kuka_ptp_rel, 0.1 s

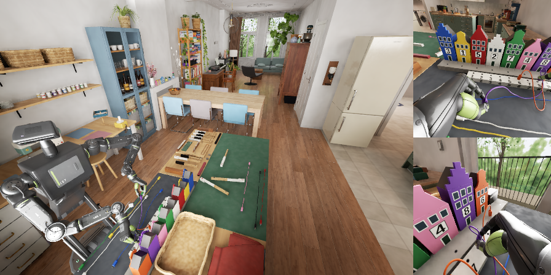R joints 48 3 -61 71 -11 -85 129, 637 -34 65, 57 22 -79, 44 -89 7, 1, tips 15 36 124, 16 58 126, 7 45 63, -10 43 57, -22 42 51. L joints 64 68 -97 131 9 -56 137, 445 197 99, 32 -54 -78, -85 -52 2, 1, tips 15 -35 124, 16 -58 126, 6 -45 63, -10 -43 56, -22 -42 51. Torso joints 438. Base. Camera 1247 -374 1077, -37 78 -51, 91 42 -2

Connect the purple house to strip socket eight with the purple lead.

R: GRIP(0.5)
L: GRIP(0.0)
